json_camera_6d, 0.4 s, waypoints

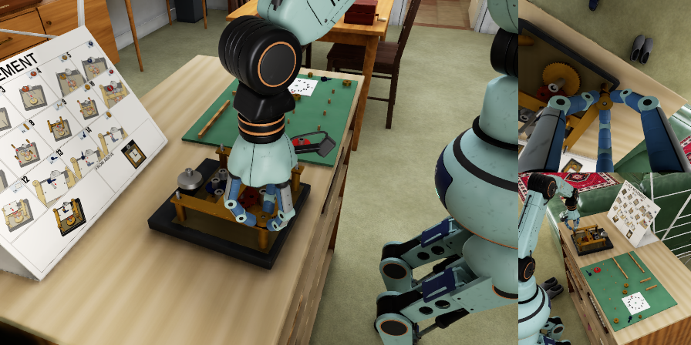R 8 66 581, 3 79 61, -34 58 -74, 20, tips 0 -17 146, 15 9 146, -16 10 146. Base. Camera 500, -1 -79 -61
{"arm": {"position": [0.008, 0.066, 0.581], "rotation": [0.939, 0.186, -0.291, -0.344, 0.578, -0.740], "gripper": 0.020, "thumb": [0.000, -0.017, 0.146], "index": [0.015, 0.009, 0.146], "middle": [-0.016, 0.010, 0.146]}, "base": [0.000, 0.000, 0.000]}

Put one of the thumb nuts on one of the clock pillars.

{"arm": {"position": [0.008, 0.067, 0.580], "rotation": [0.415, 0.530, -0.739, -0.909, 0.264, -0.322], "gripper": 0.005, "thumb": [0.000, -0.009, 0.142], "index": [0.007, 0.005, 0.142], "middle": [-0.007, 0.003, 0.141]}, "base": [0.000, 0.000, 0.000]}
